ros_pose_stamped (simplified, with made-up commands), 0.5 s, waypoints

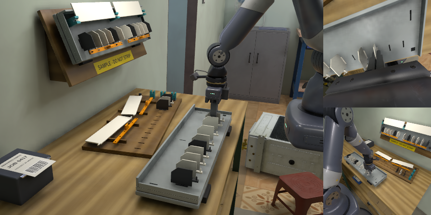R 413 96 67, -1 0 -100, -1 -100 0, 1. Base. Camera 265 1096 467, 30 -89 -34, -94 -33 2
pose: {position: {x: 0.4132, y: 0.0957, z: 0.0669}, orientation: {x: -1.000, y: 0.003, z: 0.004, w: 0.001}}
gripper: {position: 0.0014}
base: {forward: 0.0000, left: 0.0000, turn_left: 0.000}

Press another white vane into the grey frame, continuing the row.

pose: {position: {x: 0.4127, y: 0.0951, z: 0.0546}, orientation: {x: -1.000, y: 0.003, z: 0.004, w: 0.001}}
gripper: {position: 0.0004}
